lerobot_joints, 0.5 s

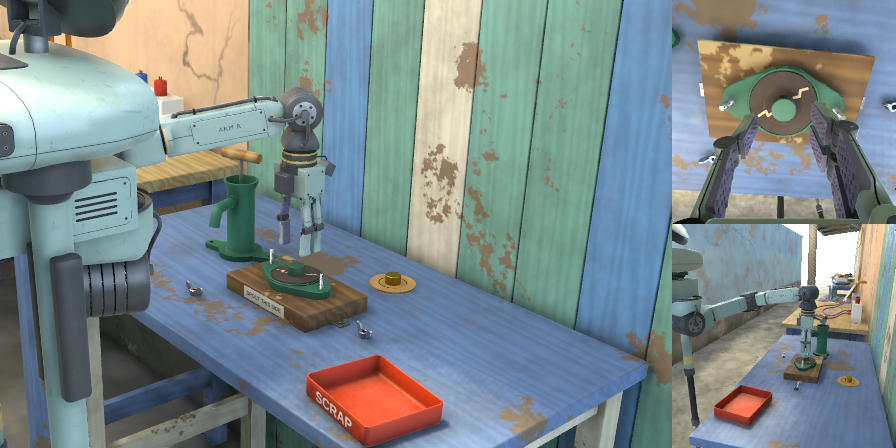R joints -70 98 78 96 -99 -101 147, 710 185 122, 0 0 -100, 8 -100 0, 54. Torso joints 601. Base. Camera -288 -1020 727, 63 70 -34, 75 -66 4
{"j1.pos": -69.6, "j2.pos": 97.7, "j3.pos": 78.2, "j4.pos": 96.2, "j5.pos": -99.2, "j6.pos": -100.7, "j7.pos": 146.9, "grip.pos": 45, "t1.pos": 600.7, "forward.pos": 0.0, "left.pos": 0.0, "turn_left.pos": 0.0}

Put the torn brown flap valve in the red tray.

{"j1.pos": -70.0, "j2.pos": 94.4, "j3.pos": 80.4, "j4.pos": 97.9, "j5.pos": -95.8, "j6.pos": -98.8, "j7.pos": 146.5, "grip.pos": 40, "t1.pos": 600.7, "forward.pos": 0.0, "left.pos": -0.1, "turn_left.pos": 0.0}
